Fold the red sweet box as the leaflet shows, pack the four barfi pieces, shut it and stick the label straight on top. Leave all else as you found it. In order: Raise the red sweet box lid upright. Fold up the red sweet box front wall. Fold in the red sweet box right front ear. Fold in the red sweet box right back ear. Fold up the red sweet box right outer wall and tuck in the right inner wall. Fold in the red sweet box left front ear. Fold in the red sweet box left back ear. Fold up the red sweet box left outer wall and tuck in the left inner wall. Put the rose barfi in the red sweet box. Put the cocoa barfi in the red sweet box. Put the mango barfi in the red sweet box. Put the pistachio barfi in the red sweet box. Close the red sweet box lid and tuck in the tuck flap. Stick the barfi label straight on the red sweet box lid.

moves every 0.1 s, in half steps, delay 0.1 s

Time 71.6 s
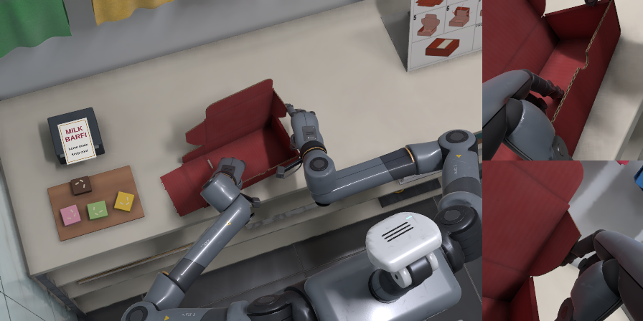C570 R555921428489588546493453588063t516489622i528594626m506544575r487540567e650893401 L520944393507599492480493402072t517513622i529393623m506456575r487460567e467891295

R502526514i500501500
R504506516t503494499i500501500e504492504
R506492513502498500500t503494498e513484505 Lt501499500
R507488507495490507500e534480500 Li500504501
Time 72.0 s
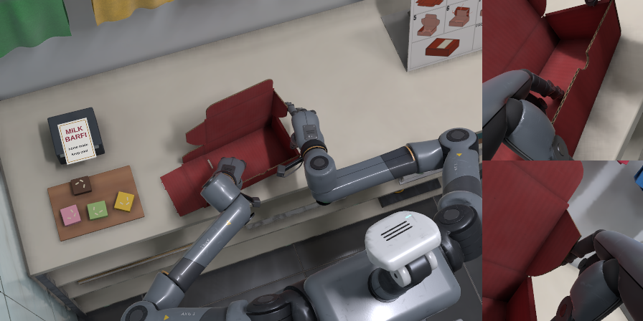C570 R555921429490588546493454588068t518485621i528595626m506544575r487540567e651892401 L520944393507599492480493402072t517514622i529393623m506456575r487460567e467891295

R510492499485482510500t499502501i501506499
R512496497481478510500t498504501i501509498
R510498497479478511500i501508498
R508500497479480511500t499502501 Li500503500
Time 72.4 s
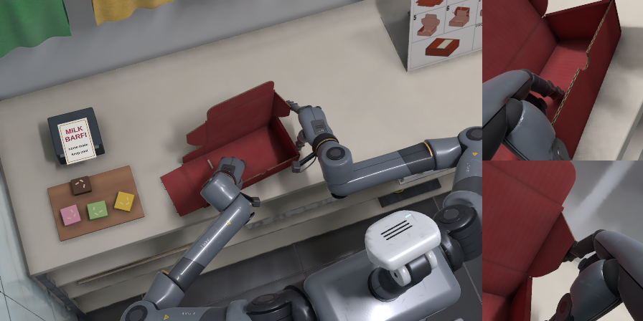C570 R557919428480591536485461591071t518485621i529601625m506544575r487540567e660887400 L520944393507599492480493402071t517512622i529394623m506456575r487460567e467891295

R508500499479480511500
R508500501479478511500 Li500502500
R510500501477478511500 Li500502500
R510502501477480511500 Li500502500
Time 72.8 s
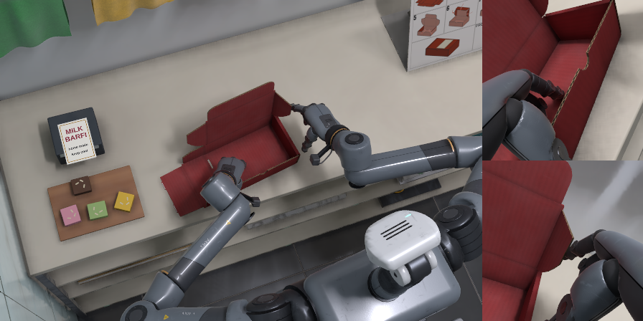C570 R559918425467593514471475592071t517487622i529605624m506544575r487540567e672880396 L520944393507599492480493402071t517512622i529394623m506456575r487460567e467891295

R498502496485482508500
R471502479504484496500e485502512 Li500501500
R453504473516484486500e455520527 Li500501500
R448504488520480484500 Li500501500
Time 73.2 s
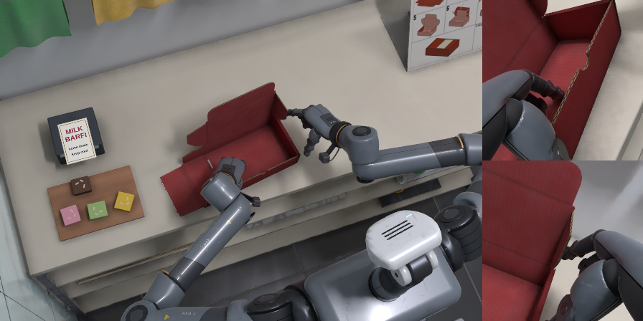C570 R558918422464593505461480590071t517487622i529605624m506544575r487540567e676875395 L520944393507599491480493402071t517512622i529393623m506456575r487460567e467891295

R453504508518474486500 Li500501500
R459506525517472488500i500501500 Li500501500
R462508535513474490500 Li500501500
R466510538507478493500i500502499 Li500501500
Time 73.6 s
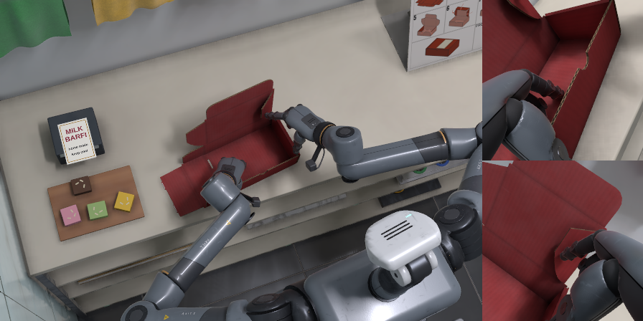C570 R548918423473595513441473576070t517487622i529604624m506544575r487540567e667877401 L520944393507599491480493402071t517512622i529393623m506456575r487460567e467891295

R476508535504484496500i500503499
R488506522502492498500i501505498
R506504501498496498500
R534498478496494496500i501507498
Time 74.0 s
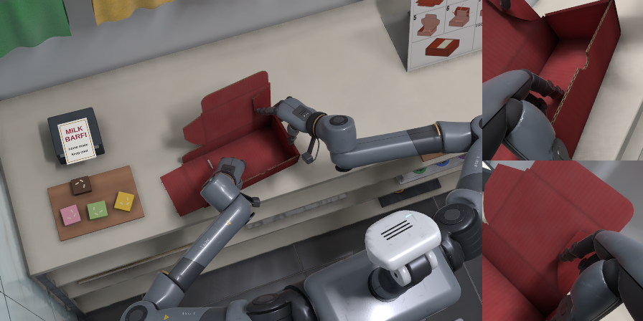C570 R545919427475596514433472569069t517487622i529602625m506544575r487540567e663875403 L520944393507599491480493402071t517512622i529393623m506456575r487460567e467891295

R560496463493490493500e558450479 L497534494
R572500459486482486500i501505498e560428477 L498522498
R558506463482478482500 L498508504
R516510468484478484500i500499500 L499496510i500500499e498490534
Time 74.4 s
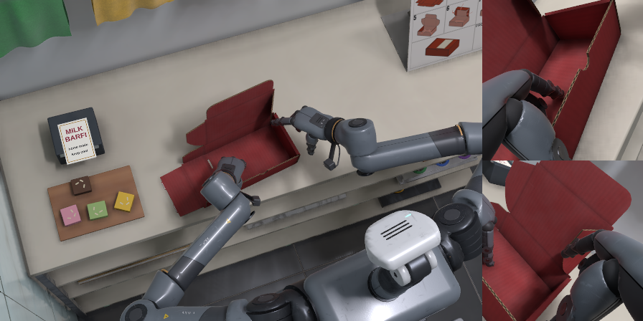C570 R557918418481598505425482563073t517487622i529608622m506544575r487540567e674866399 L520944393507599489480491402071t517513622i529393623m506456575r487460567e467891296

R484512470486478486500i500497501 L499486510t499500500i500499499e498486530
R474516471486480486500 L498478504i500497498e496486521
R474518471488480485500 L492476497500496502500
R476522471488480487500 L474482487511490505500i500497499
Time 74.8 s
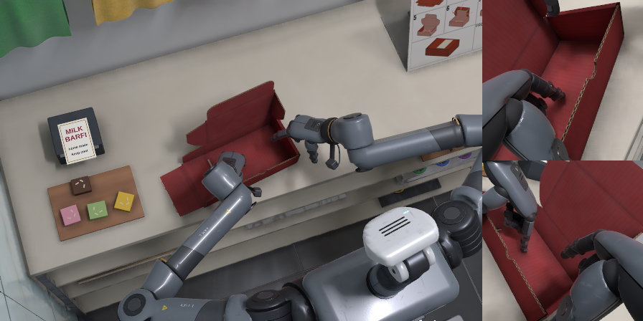C570 R555921411492599492414497552071t517487622i529606623m506544575r487540567e671861401 L520940395506599484481486403069t517513622i529397624m506456575r487460567e466889300

R481528474489480489500 L457492479517484508500i500498499
R482532480489480489500 L451496476521482508500
R484538486488482487500 L459498479517486506500
R489542493488482487500 L480500488508492503500
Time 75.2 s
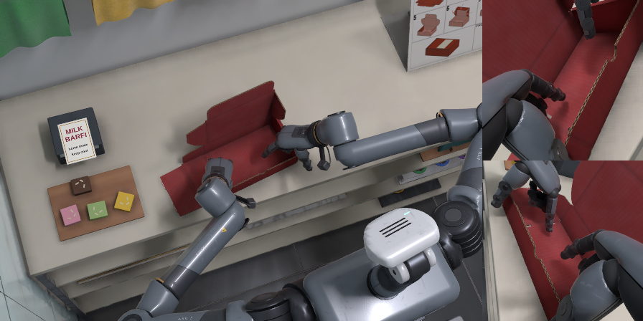C570 R551927406503599483408509538071t517487622i529606623m506544575r487540567e663862406 L510938391502600498493498400068t517513622i529398625m506456575r487460567e465886289

R494548501488480487500
R495548509489480489500 L500502502
R497542508489484491500
R496522504495492495500
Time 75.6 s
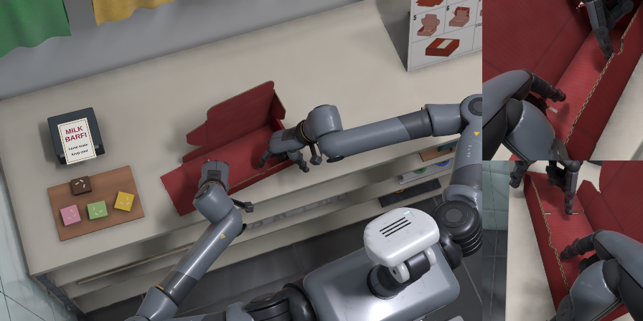C570 R550936406513596476405519524071t517487622i529606623m506544575r487540567e655864409 L509938390501600500495500400068t517513622i529399625m506456575r487460567e465885285

R498504500500498498500
hold
hold
hold
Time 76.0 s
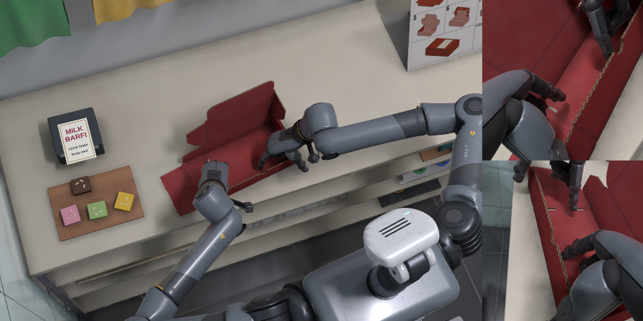C570 R550939406517595475405522520071t517487622i529606623m506544575r487540567e652865410 L509938390501600500495500400068t517513622i529399625m506456575r487460567e465885285

hold
R502500498 L500500500
R504498498
hold
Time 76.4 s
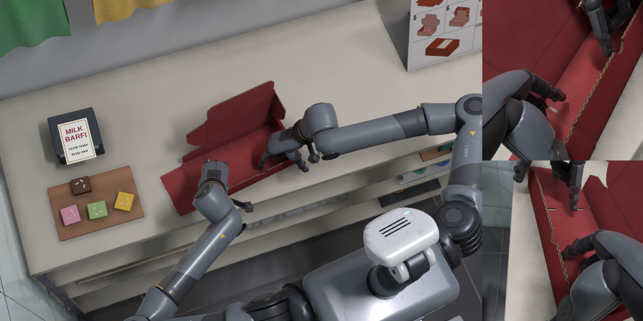C570 R550939406517595475405522520071t517487622i529606623m506544575r487540567e652865410 L509938390501600500495500400068t517513622i529399625m506456575r487460567e465886285

hold
hold
hold
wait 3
R500512500 L496500498t500488502i500503500
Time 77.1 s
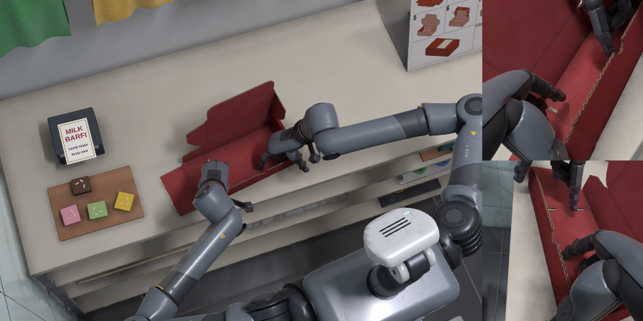C570 R550939406517595475405522520071t517487622i529606623m506544575r487540567e653865410 L509938390501600500495500400068t517513622i529399625m506456575r487460567e465886285

R500522500 L491500495t500482502i499509500
R504528498 L488500497t500483502i499509500
R510528497 L488500501t500488500i499507498
R516538496 L482500518t500494500i499507499
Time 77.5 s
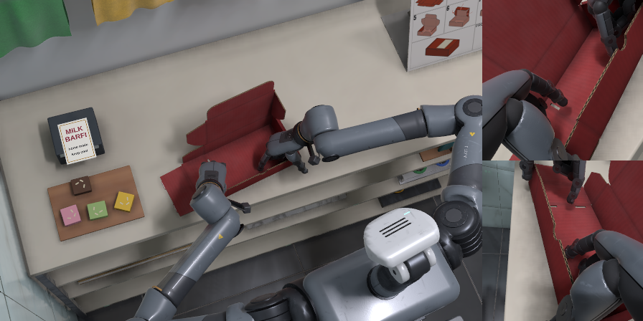C570 R550941406515596475404520520071t517487622i529605623m506544575r487540567e653867410 L507938389501600500495500400046t517496624i528409626m506456575r487460567e465884284

R516546496 L476500535t500495500i500501500
R512544497i500497501 L477500547t500484499i499511501m500500497r500500498
L486502550t501471496i498523499r500500497
Ri499494502 L498502549t502461491i497535494m500500497r500500497
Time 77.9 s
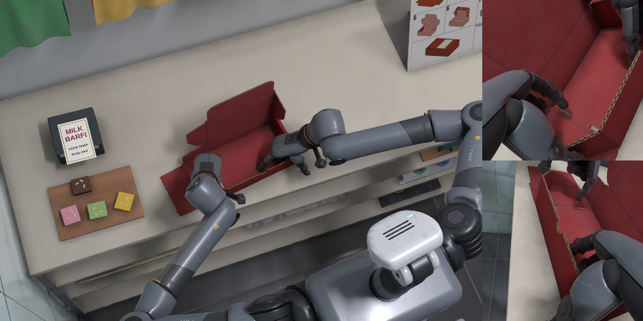C570 R552943406509597476403514521073t517487622i529610622m506544575r487540567e656868408 L504937396501600500495500400033t517486624i527417626m506456574r487460566e464885289

Ri499493502 L509502545t500511500i501494499m500500502r500500501
L523502540t500527503
R508538497496500480500i499492503 L532504532t499536503
Ri499492503 L537506524t500523499r500500501
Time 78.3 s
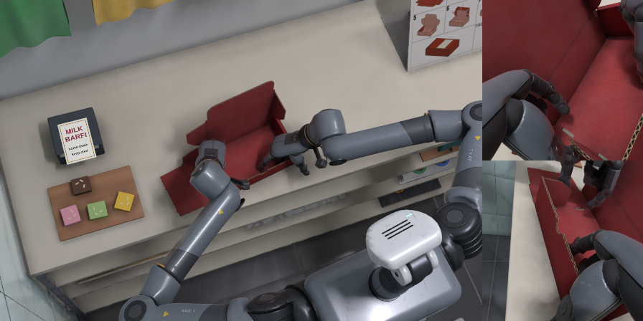C570 R551943406508597476403513520073t517487622i529608622m506544575r487540567e657868408 L507937404501600500495500400025t517482623i526424625m506456574r487460566e466889298

R508538497i499490503 L542504515t501513498
Ri499489503 L545506507t501506499e511516521
Ri499488503 L544506499t502501500e510514515
Ri499487503 L539506491t502497500e509514505
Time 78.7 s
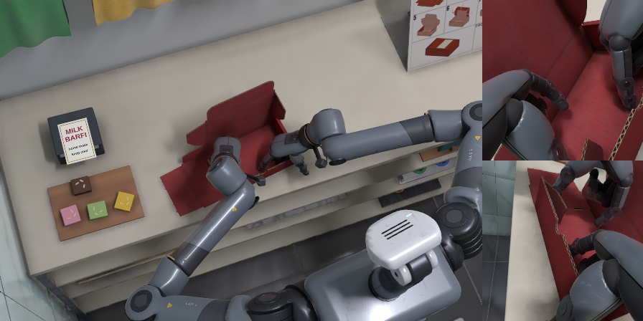C570 R551943406508597476403513520072t517487622i529607623m506544575r487540567e657868408 L518938406501600500495500400051t516504622i527416625m506456575r487460566e469893304

Ri499486504 L531506488t502494501
Ri498485504 L517506492t502494500
Ri498484504 L504506500t504495501
L471502511t506497500
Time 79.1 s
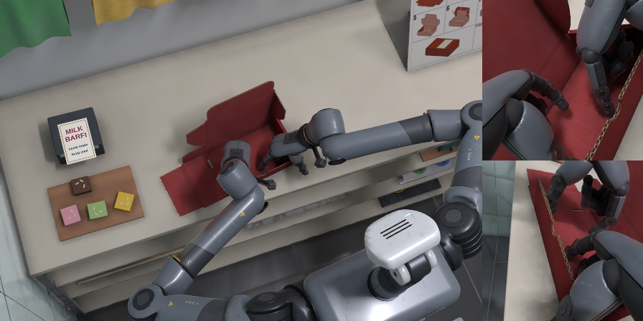C570 R550943406508597476403513520071t517487622i529605624m506544575r487540567e656868408 L523938404501600500495500400041t513494623i527416625m506456575r487460566e470895304

L436498520
L418496506t503499500
L420494485502498500500t500499500
L428476474506498499500t498499500
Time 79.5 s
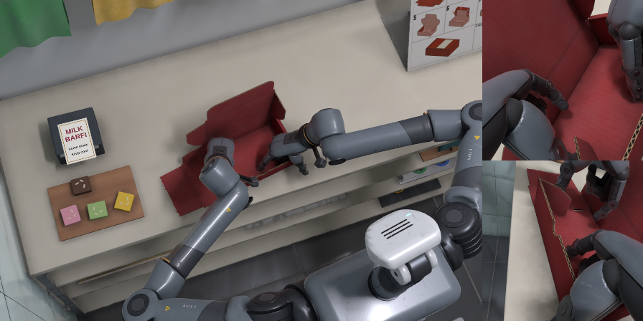C570 R551943406508597476403513520071t517487622i529605623m506544575r487540567e656868408 L510937405501600500495500400039t519492623i527416625m506456575r487460566e468891301

L430458472508500499500
L426460474510500499500
L421474483510500501500
L418490508510500501500
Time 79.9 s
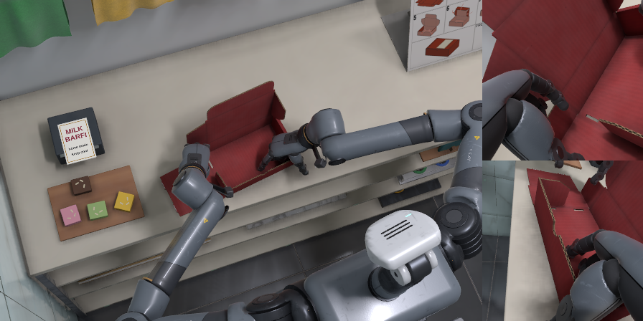C570 R551943406508597476403513520071t517487622i529606623m506544575r487540567e656868408 L495929399501600507496507400038t517492623i527416625m506456575r487460566e463881288

L421508533510500499500
L444542541512500499500
L472566532510500499500
L503556494506500499500
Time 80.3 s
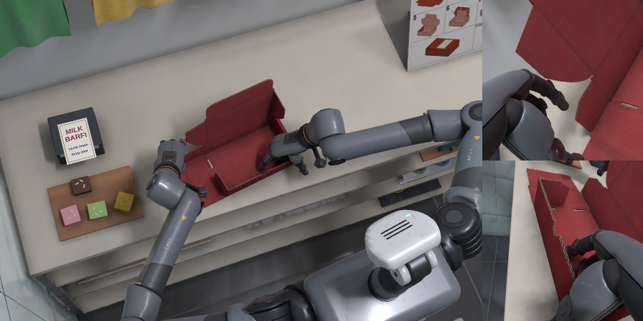C570 R551943406508597476403513520071t517487622i529605623m506544575r487540567e656868408 L481934404502599516495516401038t517492623i527416625m506456575r487460566e462879285

L528528460
L541508451498498500500e505494459
L546502460496500500500
L550500476494500501500
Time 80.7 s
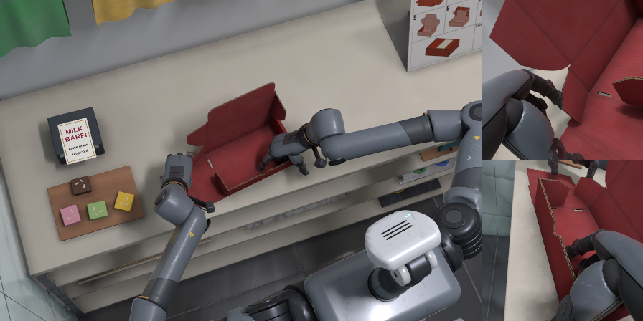C570 R551943406508597477403513520071t517487622i529605623m506544575r487540567e656868408 L487938396502598517496517402039t517492623i527416625m506456575r487460567e465882279

L555500489494500501500
L557500503494500499500t500500501
L552502516494502499500
L546504529494502501500
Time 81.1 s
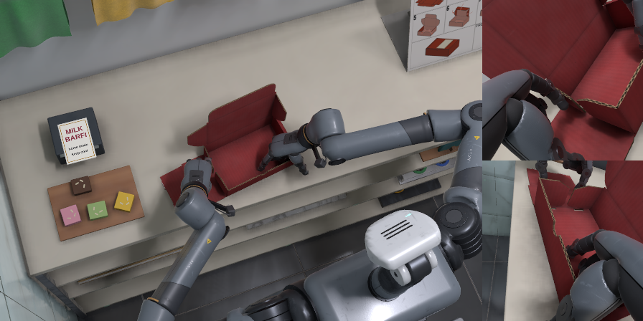C570 R551943406508597476403513520071t517487622i529606623m506544575r487540567e656868408 L498937393501599514496514401039t517492623i527416625m506456575r487460567e466886279

L539504538494500501500
L527506543
L518506546496500498500i500500501
L510506547494500499500
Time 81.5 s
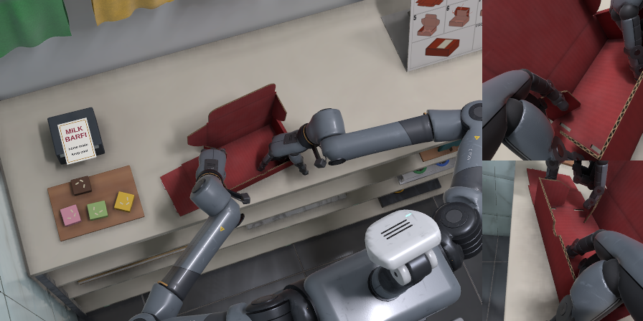C570 R551943406508597476403513520071t517487622i529606623m506544575r487540567e656868408 L508938401501599510496510401038t517492624i527417625m506456575r487460567e468893289

L503504544
L499504528498500500500t500497500i500505500
L497502512t501488499i499514498m500500497r500500497
Lt501478497i498522495
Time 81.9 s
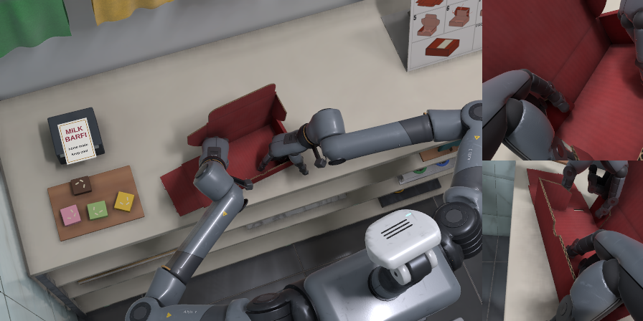C570 R551943406508597476403513520071t517487622i529606623m506544575r487540567e656868408 L509938408501600507496508400035t517490624i527420626m506456575r487460566e469895298

Lt501483498i499513497m500500497r500500497
Lt500495499i500499500m500500497r500500497
L496504504t500507501i501489502m500500497r500500497
L495506505t499510501i501488502m500500497r500500497
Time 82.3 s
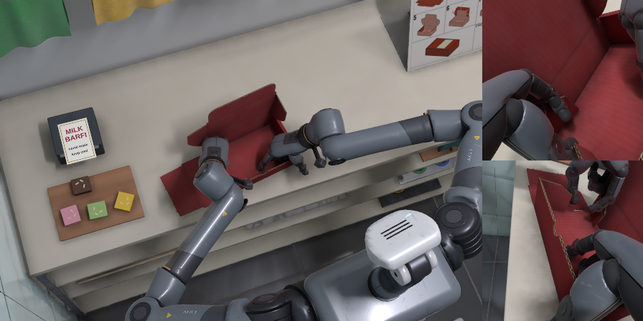C570 R551943406508597476403513520071t517487622i529606623m506544575r487540567e656868408 L509938407501600508496508400010t518473622i525436622m506456571r487460563e469895298

L493508507t499510501i501490501m500500497r500500497
Lt500508501i501492501m500500497r500499498
L497504506t500506501m500500499r500499500
Lt500504500i500495500m500500501r500499502
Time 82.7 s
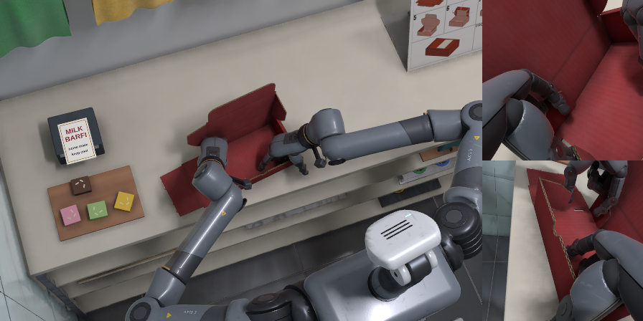C570 R551943406508597476403513520071t517487622i529605623m506544575r487540567e656868408 L508939408501600508496508400029t517486624i526423625m506456567r487459559e469895298

Lt500503500m500500503r500500503
Lm500500503r500500503
L496502504t500489500i499512500m500500503r500501503
L490500481t501476497i498524496r500500501
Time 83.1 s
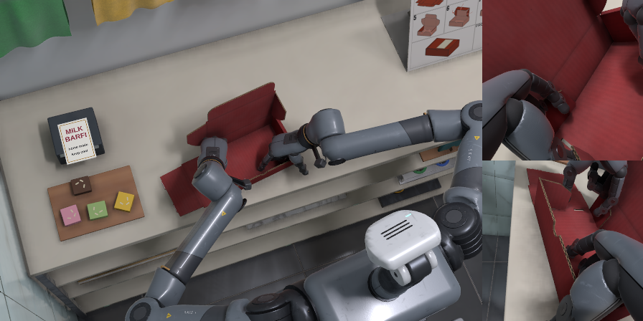C570 R551943406508597476403513520071t517487622i529605623m506544575r487540567e656868408 L508939408501600508496508400033t517489624i526422625m506456570r487459562e469895298

L480496454t503463491i497536489m500500499r500500499
L457496447t504464487i497533485m500500497r500500497
L438496455t502480493i499517493r500500497
L453502463508506497500t499513505i501483507m500500506r500501505
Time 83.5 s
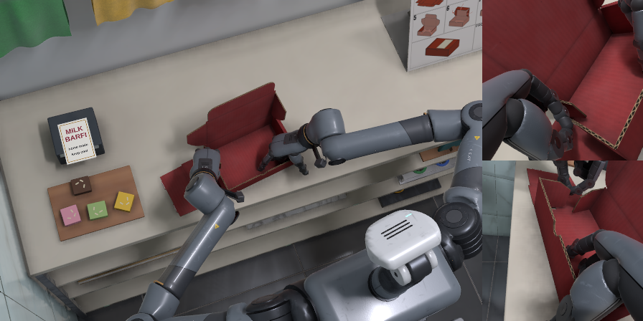C570 R551943406508597476403513520071t517487622i529606623m506544575r487540567e656868408 L502937398501600508496508400000t517460619i524451618m506456569r487459561e467890288

L482508470514510496500m500500506r500500506
L498506484510508499500m500500506r500500505
Lm500500502
Lt500502500
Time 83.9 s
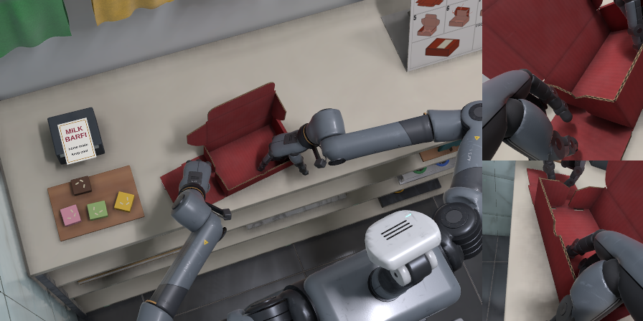C570 R551943406508597476403513520071t517487622i529606623m506544575r487540567e656868408 L498937392503599515491515402010t517472624i525435625m506456575r487460566e466884277

R498504504500500500500
hold
hold
R502506500i500501500
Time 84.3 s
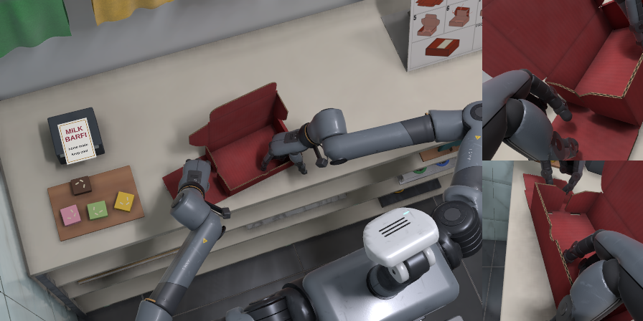C570 R550942407505597477403510520066t517487622i528594626m506544575r487540567e658869407 L498938393503599515491515402011t517473624i525434625m506456575r487460566e466884277

Ri500502499 L500500498
Ri500502499
Ri500502499
R508520497497500488500 L502502498502500500500
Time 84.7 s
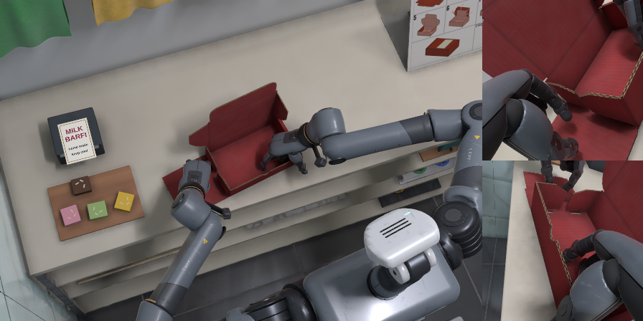C570 R550942407506597477403511520066t517487622i528596626m506544575r487540567e657868408 L498937393503599515491515402011t517473624i525434625m506456575r487460566e466884277

R517540494495500476500i500501500 L503500492504502500500
R521548491495500474500i500500501 L502502482510506499500
R519550492495500478500i500497501 L500510470518512496500
Ri499493502 L498514462524516495500
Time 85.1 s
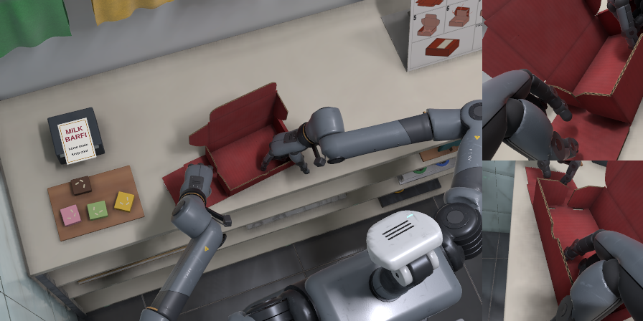C570 R552942406511597476403516520069t517487622i529602625m506544575r487540567e655868408 L499937390504598521488521403011t517473624i525434625m506456575r487460566e466883274

R509550493 L497516460526516495500
Ri499491502 L497516460526516495500
L496516462526516495500
Ri499492502 L497518476518512496500
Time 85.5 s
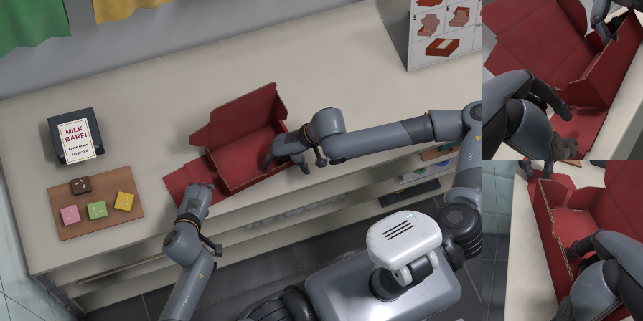C570 R551942406509597477403514520069t517487622i529601625m506544575r487540567e656868408 L499938381510591539478541411011t517473624i525434625m506456575r487460566e471881259

Ri499492502 L498520496
Ri499491502 L499520508
R511548495 L497518510
Ri499492501
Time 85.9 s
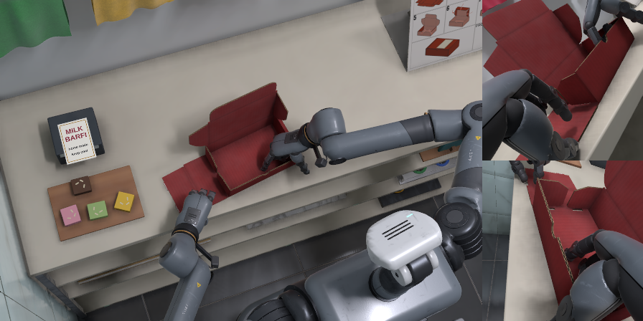C570 R551942406509597477403514520069t517487622i528600625m506544575r487540567e656868408 L500942379513589544475546415010t517473623i525434625m506456575r487460566e474882255

hold
L495508507
Lt500503501
Ri499491502
Ri499490502
Ri499489502 Lt500504501
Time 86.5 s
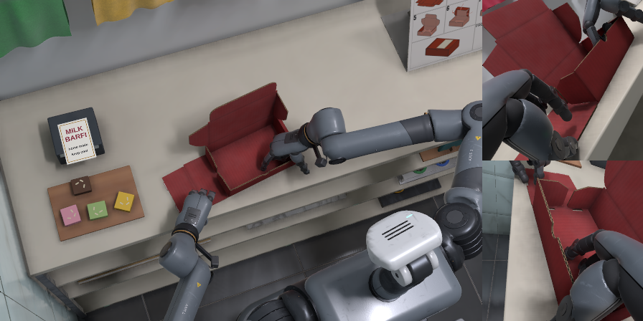C570 R551942406509597477403514520069t517487622i529601625m506544575r487540567e656868408 L500942379513589544475546415009t517471623i525434625m506456575r487460566e474882256

L495500507
L497490506t500505501
R513550492 L500484504t500503500
Ri499490502 L504484500t500499500
L504498500t500498499
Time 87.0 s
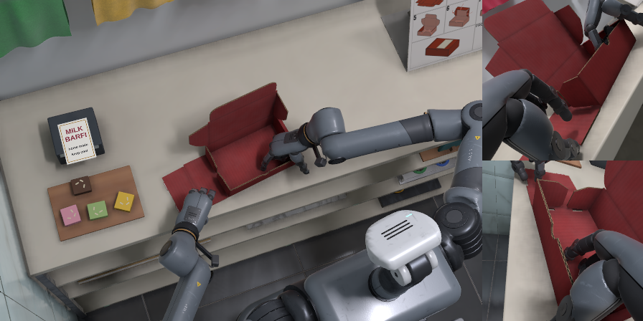C570 R551942406509597477403514520068t517487622i528600625m506544575r487540567e656868408 L500939379513589544476546414013t517475624i525434625m506456575r487460566e473881255

L501516506
L497524510
L497522510
L499516506
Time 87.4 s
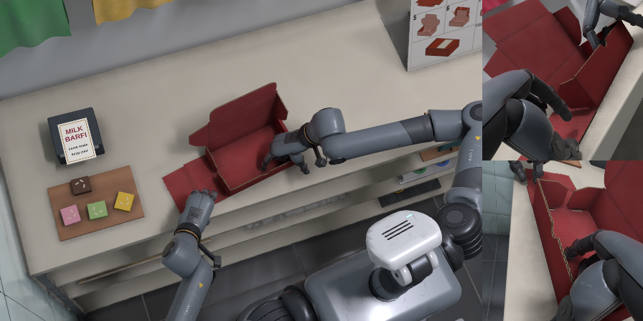C570 R551942406509597477403514520069t517487622i528600625m506544575r487540567e656868408 L501941379513589544476546414011t517473623i525434625m506456575r487460566e474882255

L497510506
hold
Lt500501501
hold
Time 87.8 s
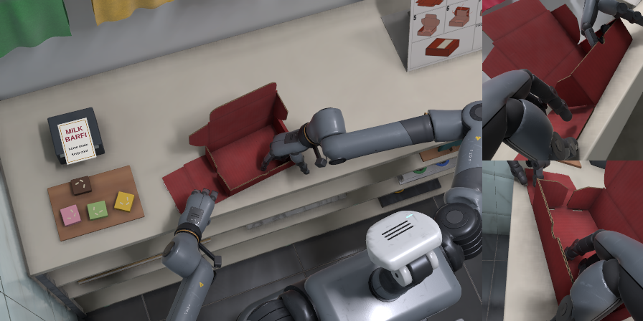C570 R551942406509597477403514520069t517487622i528600625m506544575r487540567e656868408 L502942379513589544476546415009t517472623i525434625m506456575r487460566e474883255

Lt500502501
Lt500503501
hold
L497508508t500504501
L499510512
L500510514
L500510514
L500510514t500504501
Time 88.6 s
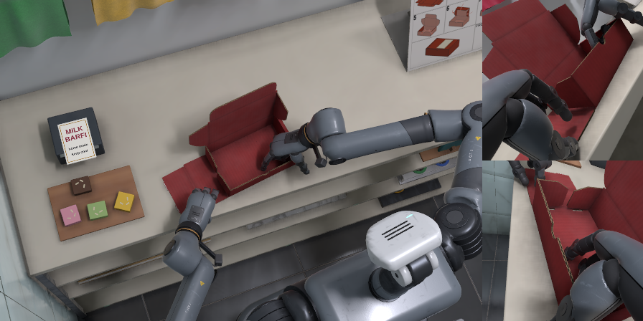C570 R551942406509597477403514521069t517487622i529601625m506544575r487540567e656868408 L502942380513589544475546415010t517472624i525434625m506456575r487460566e474884256

R513550490 L500512514t500504500
R511550489
L497514512
R511550487 L497512512t500501500
